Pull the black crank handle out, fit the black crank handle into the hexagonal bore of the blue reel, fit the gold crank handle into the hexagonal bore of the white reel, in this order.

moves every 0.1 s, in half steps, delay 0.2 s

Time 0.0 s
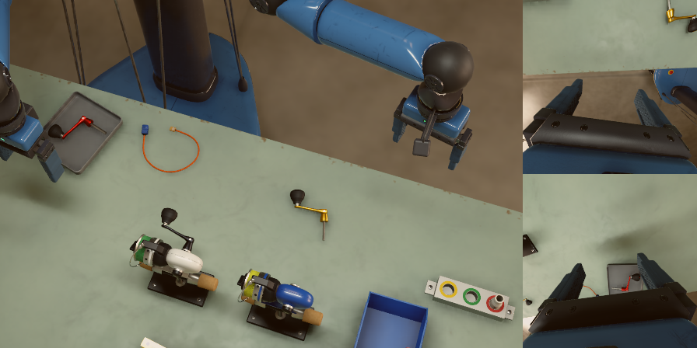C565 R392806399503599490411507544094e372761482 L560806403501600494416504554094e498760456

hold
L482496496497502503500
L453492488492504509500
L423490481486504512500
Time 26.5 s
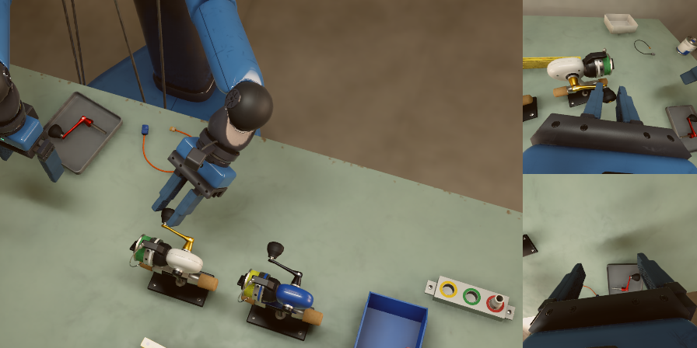C565 R392806399503599490411507544094e372761482 L450801372439558446431495572026e464772480

hold
hold
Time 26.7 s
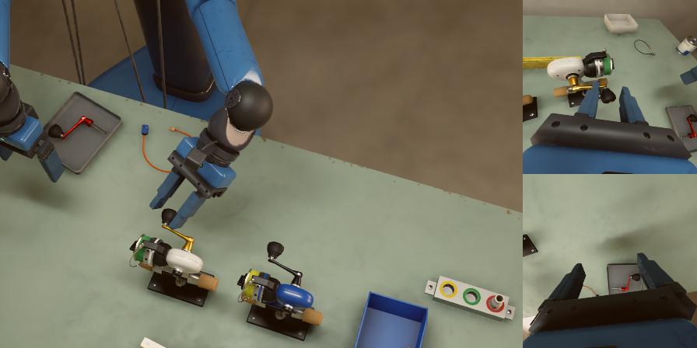C565 R392806399503599490411507544094e372761482 L450801372439558446431495572044e464772480

hold
L501498504
L506492517
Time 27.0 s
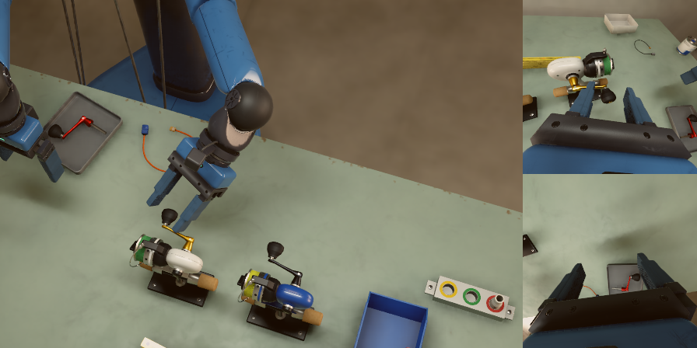C565 R392806399503599490411507544094e372761482 L450801372439558446431495572052e464772480

L515484531
L529474542499498501500
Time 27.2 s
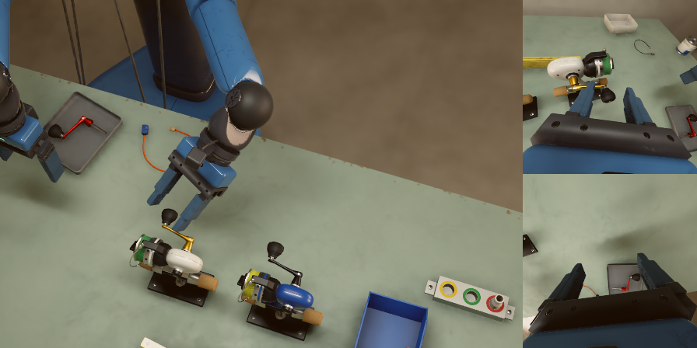C565 R392806399503599490411507544094e372761482 L451801373439558446431495572052e464772480

L537464545
L542458535
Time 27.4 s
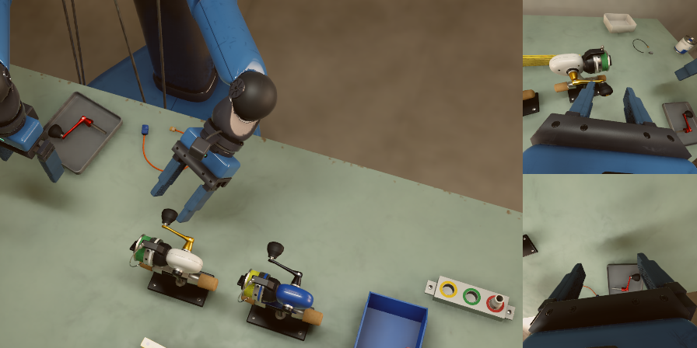C565 R392806399503599490411507544094e372761482 L453799377439557446431495572052e463772483

L541458521
L534464511
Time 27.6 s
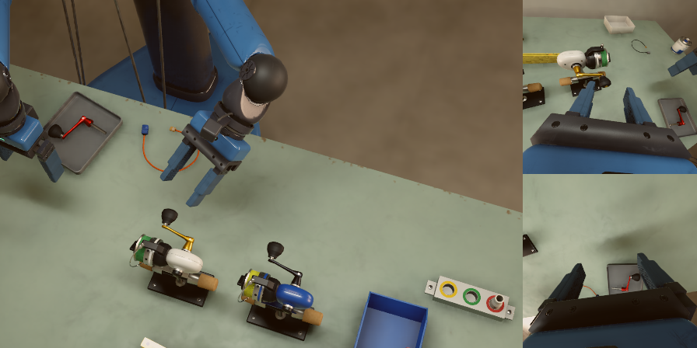C565 R392806399503599490411507544094e372761482 L458794382439557445431495572052e462772486

L526474505
L513488501
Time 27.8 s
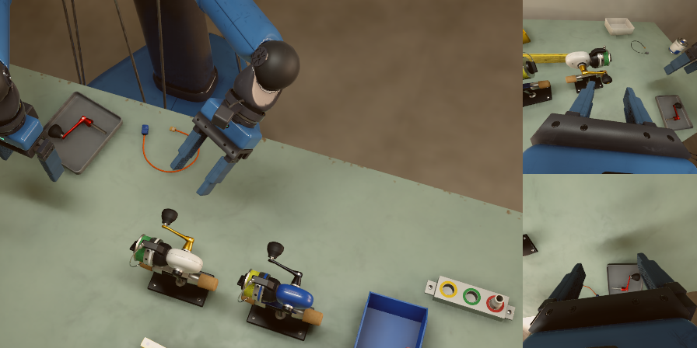C565 R392806399503599490411507544094e372761482 L462790384439557445431495572052e462772486

L503496500
hold
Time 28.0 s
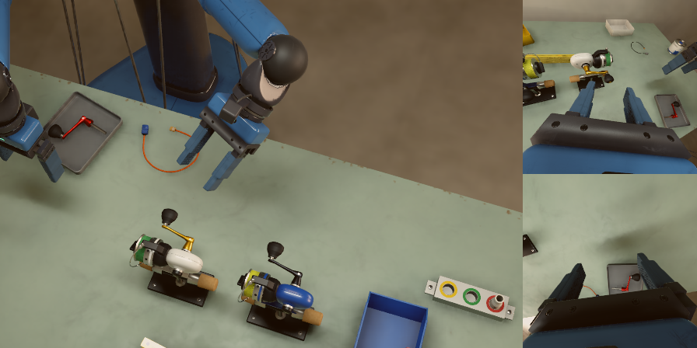C565 R392806399503599490411507544094e372761482 L465788384439557445431495572052e462772485

hold
hold
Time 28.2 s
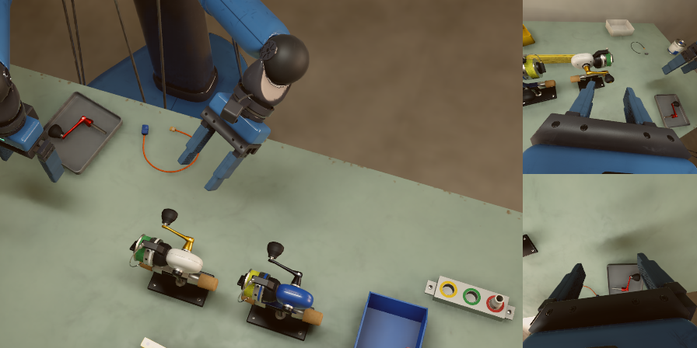C565 R392806399503599490411507544094e372761482 L465787384439557445431495572052e462772484

hold
hold
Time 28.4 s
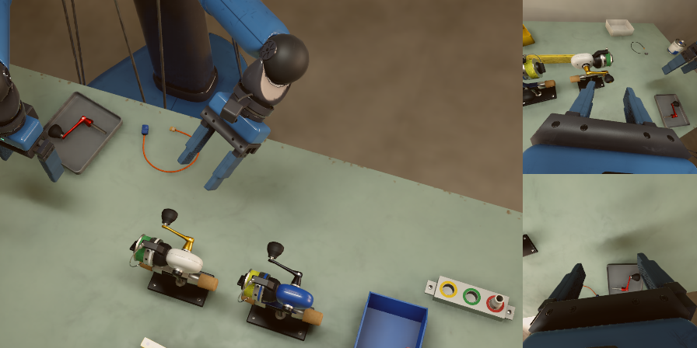C565 R392806399503599490411507544094e372761482 L464787384439557445431495572052e462772484

hold
hold
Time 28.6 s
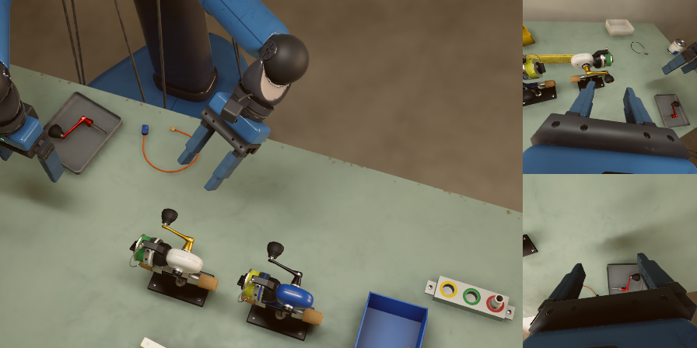C565 R392806399503599490411507544094e372761482 L464787384439557445431495572052e462772484

hold
hold
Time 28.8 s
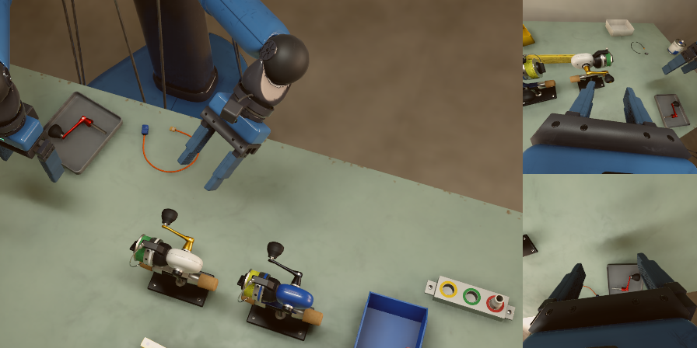C565 R392806399503599490411507544094e372761482 L465787384439557445431495572052e462772484

done
